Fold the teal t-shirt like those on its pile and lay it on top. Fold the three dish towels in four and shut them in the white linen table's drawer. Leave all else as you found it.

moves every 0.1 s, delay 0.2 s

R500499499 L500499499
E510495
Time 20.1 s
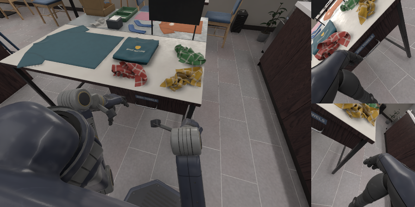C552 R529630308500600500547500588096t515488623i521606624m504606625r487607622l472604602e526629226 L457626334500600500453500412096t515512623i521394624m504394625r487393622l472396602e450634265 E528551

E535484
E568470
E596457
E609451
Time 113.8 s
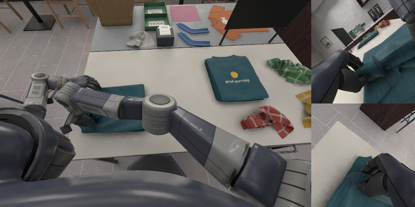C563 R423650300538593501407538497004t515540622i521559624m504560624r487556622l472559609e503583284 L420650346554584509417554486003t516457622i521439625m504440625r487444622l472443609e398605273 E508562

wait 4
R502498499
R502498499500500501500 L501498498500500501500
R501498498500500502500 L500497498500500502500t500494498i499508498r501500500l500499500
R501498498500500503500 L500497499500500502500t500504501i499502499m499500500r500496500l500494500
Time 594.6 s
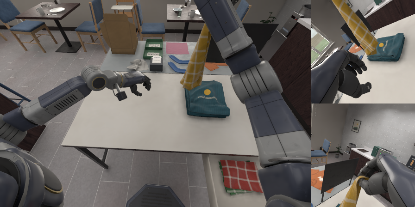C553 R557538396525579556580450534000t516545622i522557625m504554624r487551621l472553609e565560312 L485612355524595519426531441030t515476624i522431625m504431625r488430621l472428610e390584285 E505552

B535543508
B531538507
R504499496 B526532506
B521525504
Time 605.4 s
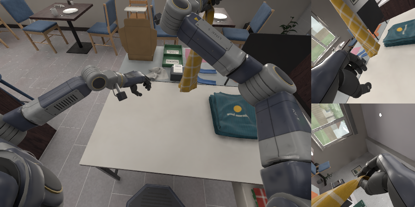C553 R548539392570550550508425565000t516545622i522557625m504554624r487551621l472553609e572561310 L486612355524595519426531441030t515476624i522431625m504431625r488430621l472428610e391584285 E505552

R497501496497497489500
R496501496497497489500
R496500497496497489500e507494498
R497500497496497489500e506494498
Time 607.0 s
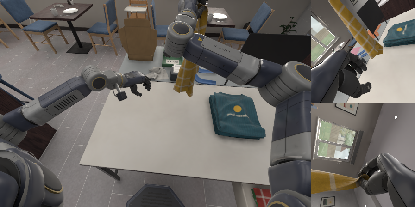C553 R541539389580511559451455575000t516546622i522557625m504554624r487551621l472553609e583557306 L486612355524595519426531441030t515476624i522431625m504431625r488430621l472428610e390584285 E505552

Re500497500
R501499498
hold
hold
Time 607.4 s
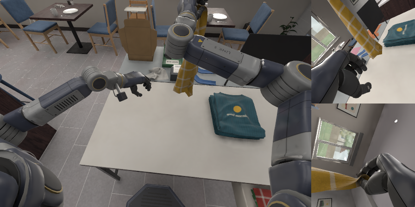C553 R541540389580508560448458575000t516546622i522557625m504554624r487551621l472553609e584557306 L486613355524595519426531441030t515476624i522431625m504431625r488430621l472428610e391584285 E505552

hold
R501499498
hold
hold
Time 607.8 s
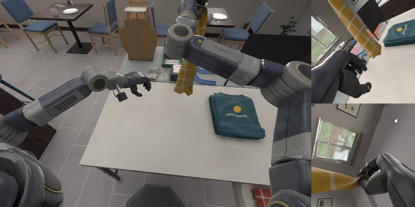C553 R541540389580508559449458575000t516546622i522557625m504554624r487551621l472553609e583557306 L486613355524595519426531441030t515476624i522431625m504431625r488430621l472428610e391584285 E505552

hold
hold
hold
hold
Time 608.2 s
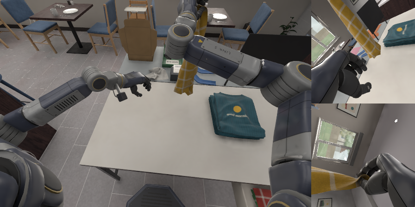C553 R541540389580508559449458575000t516546622i522557625m504554624r487551621l472553609e584557306 L486613355524595519426531441030t515476624i522431625m504431625r488430621l472428610e391584285 E505552

hold
hold
hold
hold
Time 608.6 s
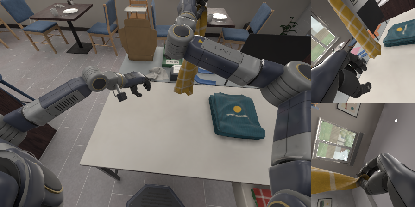C553 R541540389580508559449458575000t516546622i522557625m504554624r487551621l472553609e584557306 L486613355524595519426531441030t515476624i522431625m504431625r488430621l472428610e391584285 E505552

hold
hold
hold
hold
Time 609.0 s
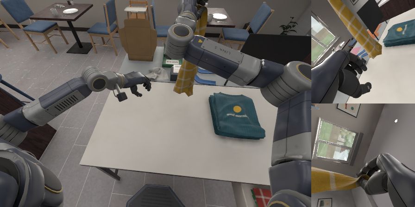C553 R541540389580508559449458575000t516546622i522557625m504554624r487551621l472553609e584557306 L486613355524595519426531441030t515476624i522431625m504431625r488430621l472428610e391584285 E505552

hold
hold
hold
hold
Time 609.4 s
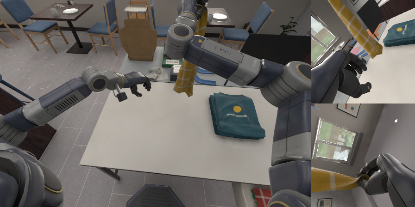C553 R541540389580508559449458575000t516546622i522557625m504554624r487551621l472553609e584557306 L486613355524595519426531441030t515476624i522431625m504431625r488430621l472428610e391584285 E505552

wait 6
L505500499500500498500
L514502501500500494500
L525504503500500489500e511517506
L535506504500500484500e516523507
L543509503500499480500e521530505
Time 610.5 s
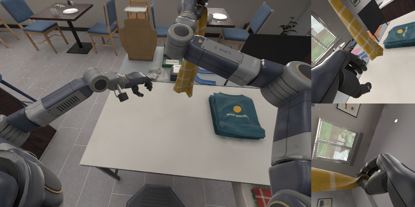C553 R541540389580508559449458575000t516546622i522557625m504554624r487551621l472553609e584557306 L489613355528594519427534441030t515476624i522431625m504431625r488430621l472428610e392587285 E505552

L548511501499498477500e526534502
L550514498498497475500e530537499
L550518494497495475500e533538495
L547521490496493477500e534536491
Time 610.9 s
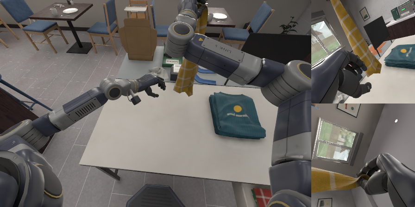C553 R541539389580508559449458575000t516546622i522557625m504554624r487551621l472553609e583556306 L507616357554582519441553439030t515476624i522431625m504431625r488430621l472428610e401598287 E505552

L542523486496493479500e533531488
L536524482496493482500e529527487
R500499498 L528523481496493486500e525522487
L521519481496494489500e520516489
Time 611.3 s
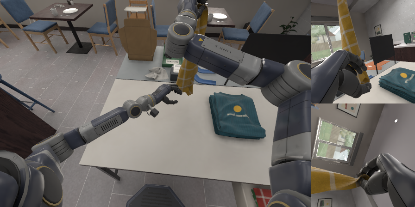C553 R541539389580508559449458575000t516546622i522557625m504554624r487551621l472553609e583556306 L529624354578560521468566432030t515476624i522431625m504431625r488430621l472428610e415614284 E505552

L514514485497495493500e514511492
L508508490498497496500e509505496
L503503496e504501499
hold
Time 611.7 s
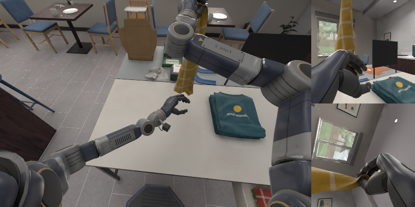C553 R541539389580508559449458575000t516546622i522557625m504554624r487551621l472553609e583556306 L539633347585547525486566426030t515476624i522431625m504431625r488430621l472428610e424622278 E505552

hold
hold
hold
hold
